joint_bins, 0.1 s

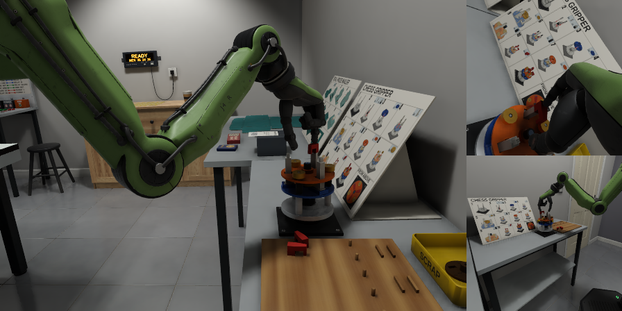R joints 23 7 109 -92 -3, 569 -213 184, 4 -14 -99, 100 0 4, 30, tips 15 16 124, 15 79 125, 6 43 74, -10 40 66. Torso joints 765. Base. Camera 53 -676 352, 56 78 -27, 80 -59 -5

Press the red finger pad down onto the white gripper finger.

128 128 128 128 128 72 128 128 128 128 127 129 128 128 128 128 128 128 128 128 128 128
